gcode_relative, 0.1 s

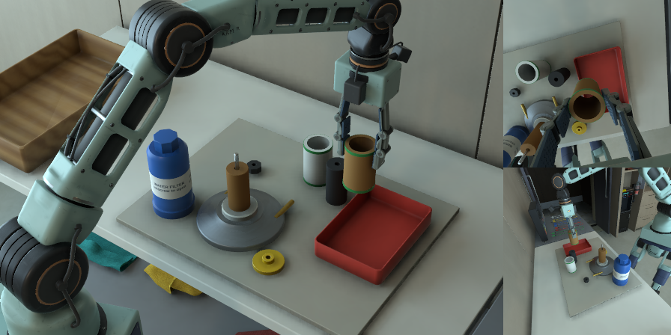R 504 -372 195, -1 2 -100, -34 -94 -1, 58. Base. Camera -664 -538 1116, 74 23 -63, 27 -96 -4

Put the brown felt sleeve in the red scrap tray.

G91 G1 X3.3 Y-17.2 Z-15.2 A0.0 B0.0 C0.0 S53.5
